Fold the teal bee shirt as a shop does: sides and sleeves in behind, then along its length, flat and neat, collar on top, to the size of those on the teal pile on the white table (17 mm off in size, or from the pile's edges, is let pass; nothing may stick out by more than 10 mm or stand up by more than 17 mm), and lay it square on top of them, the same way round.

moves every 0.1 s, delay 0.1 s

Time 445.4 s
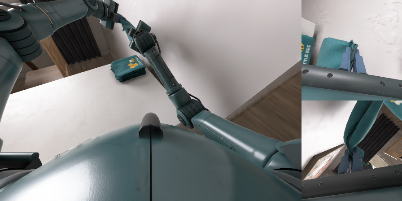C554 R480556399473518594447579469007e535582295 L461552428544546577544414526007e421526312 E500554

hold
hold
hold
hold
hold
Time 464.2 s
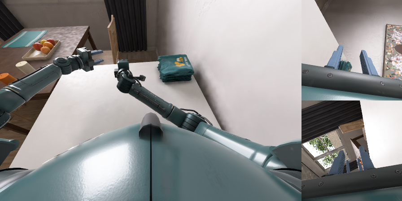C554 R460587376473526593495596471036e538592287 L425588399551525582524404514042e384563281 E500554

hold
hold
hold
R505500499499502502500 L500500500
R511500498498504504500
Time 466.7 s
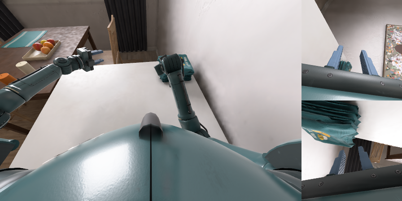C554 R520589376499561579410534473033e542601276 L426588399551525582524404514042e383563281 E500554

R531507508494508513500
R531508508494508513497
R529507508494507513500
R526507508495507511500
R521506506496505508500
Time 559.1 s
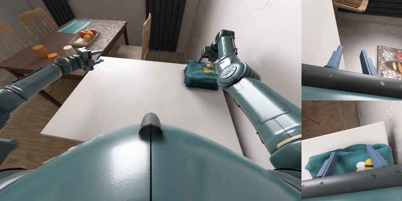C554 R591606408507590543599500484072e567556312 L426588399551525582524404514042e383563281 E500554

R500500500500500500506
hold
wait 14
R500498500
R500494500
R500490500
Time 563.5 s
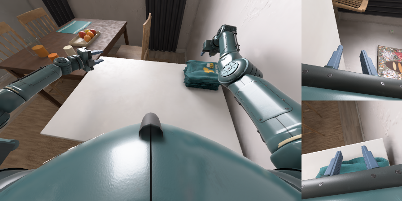C554 R592597416509581558599500484045e566554312 L426588399551525582524404514042e383563281 E500554

R500515503504500499494
R500517501502500500494
R500517498500500500497
R500514497
R500510497499499500500
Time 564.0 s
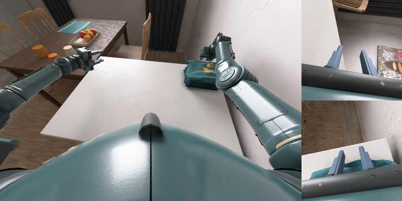C554 R592606417510578561599500484036e566559311 L426588399551525582524404514042e383563281 E500554

R500507498
R500504499
hold
hold
hold
R500500499499500500500
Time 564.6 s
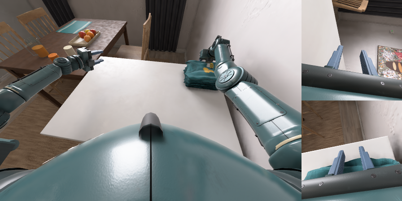C554 R592608416509579561599500485036e567560311 L426588399551525582524404514042e383563281 E500554

R500500498
R500500497498501500500
R499500496497500501500
R499499496496500501500
R500500495496500501500
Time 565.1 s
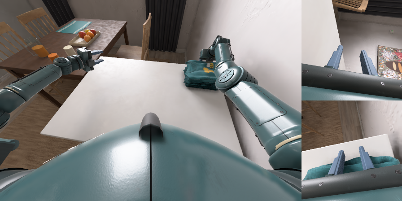C554 R592608415509581558599500485036e567559311 L426588399551525582524404514042e384563281 E500554

R500500495496500500500
R500499495497500500500
R499499496497500500500
R499500496497500501500
R500498496497500501500
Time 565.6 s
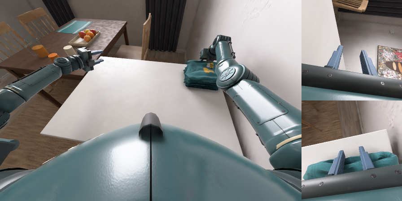C554 R591608412508585552599500484036e567557311 L426588399551525582524404514042e384563281 E500554

R499499496
R499499497498500500500
hold
R501499499
R500500499
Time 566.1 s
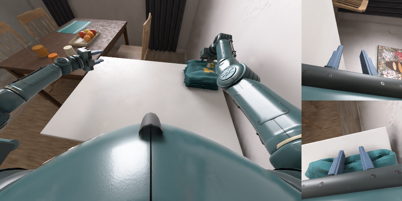C554 R591608411508587549599500484036e567558311 L426588399551525582524404514042e383563281 E500554

hold
hold
R501499504502500500500
R501498508504500499500
R502495509505500499500
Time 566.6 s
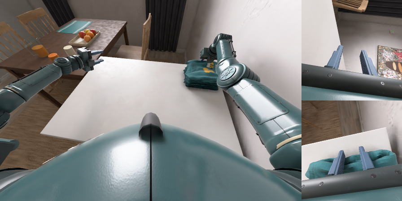C554 R591607412508586551599500484036e567557311 L426588399551525582524404514042e383563281 E500554

R501491508505500499511
R501485505
R500482501501500500521
R500480499498500500500
R499483496495500501514
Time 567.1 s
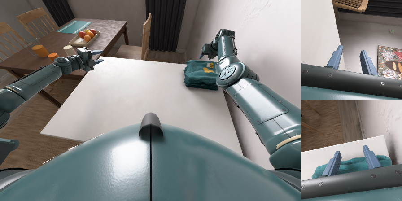C554 R592600414509583555599500484057e566557312 L426588399551525582524404514042e384563281 E500554

R499483491494500501500
R497487486493500501504
R496492484493500501500
R497496483493500501500
R498499483493500501500
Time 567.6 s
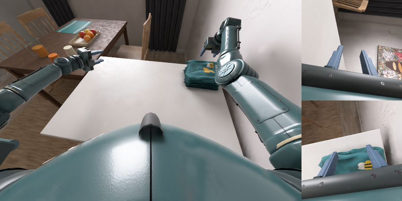C554 R590593407507589544599500484070e563556312 L426588399551525582524404514042e384563281 E500554

R497500484494500501500
R498500487495500501500
R499500490
R499500495498500500500
hold
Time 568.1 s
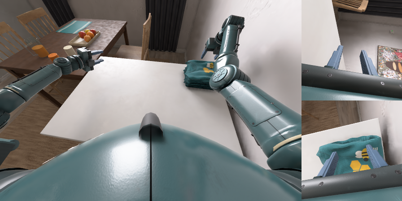C554 R589593401506592538599500485070e561559311 L426588399551525582524404514042e383563281 E500554

hold
hold
R501500499500500500496
R503501497
R504502495499500501494
R504503495498500501494
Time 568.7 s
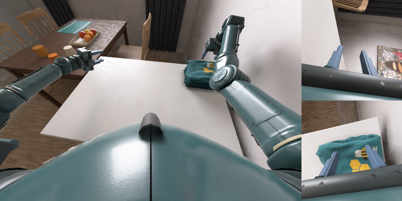C554 R590594400506593537599500485062e561559311 L426588399551525582524404514042e384563281 E500554

R505504494498500500494
R506505494498500500494
R506506495499500500494
R506506497500500500494
R505506498500500500494
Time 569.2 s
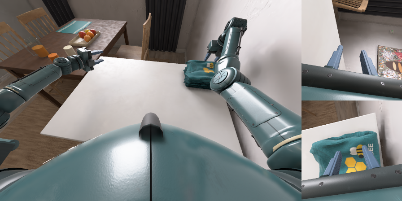C554 R593596397505594534599500485048e563561310 L426588399551525582524404514042e383563281 E500554

R505506498500500500494
R504506498500500500496
R503504499
hold
hold
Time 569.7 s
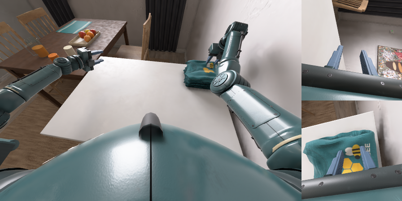C554 R595599396505594534599500485040e563563310 L426588399551525582524404514042e383563281 E500554

hold
R499501500
R499502500
R500503500
R501504501
R501505502
